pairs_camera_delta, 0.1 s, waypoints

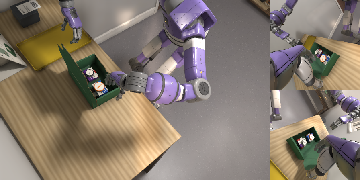R -310 -263 1214, -47 57 67, 71 70 -9, 66, tips 15 6 125, 21 88 126, 4 87 125, -12 88 122. L -86 1 1116, -37 58 72, 33 81 -48, 65, tips 15 -7 125, 21 -87 125, 4 -87 125, -12 -88 122. Base. Camera 1201, 13 -49 -87

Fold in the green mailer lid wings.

R: position x=-10 y=+26 z=-16 rotation rx=+3.3 ry=-8.5 rz=-9.8 grip=+1 thumb thumb_x=+0 thumb_y=+0 thumb_z=+0 index index_x=+0 index_y=+0 index_z=+0 middle middle_x=+0 middle_y=+1 middle_z=+1 ring ring_x=+0 ring_y=+0 ring_z=+0 | L: position x=-28 y=-7 z=-12 rotation rx=-7.7 ry=+4.9 rz=+10.3 grip=+1 thumb thumb_x=+0 thumb_y=+0 thumb_z=+0 index index_x=+0 index_y=+0 index_z=+0 middle middle_x=+0 middle_y=+0 middle_z=+0 ring ring_x=+0 ring_y=+1 ring_z=+0 | base forward=+0 left=+0 turn_left=+0.0
